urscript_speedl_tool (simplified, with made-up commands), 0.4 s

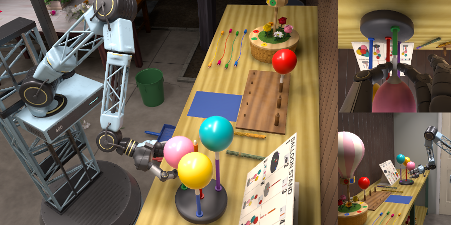R -76 950 770, 88 41 -26, 30 -4 95, 6, tips 0 -16 174, 30 94 176, 0 14 177, -30 94 176. Base. Camera 1890, -8 66 75, 99 12 0

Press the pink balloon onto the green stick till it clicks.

speedl(in_tool([0.041, 0.000, 0.016, 0.00, 0.00, 0.00]), a=5)
rq_move(255)
set_thumb([0.000, 0.000, 0.000])
set_index([0.000, 0.000, 0.000])
set_middle([0.000, 0.000, 0.000])
set_ring([0.000, 0.000, 0.000])
set_base([0.000, 0.000, 0.000])
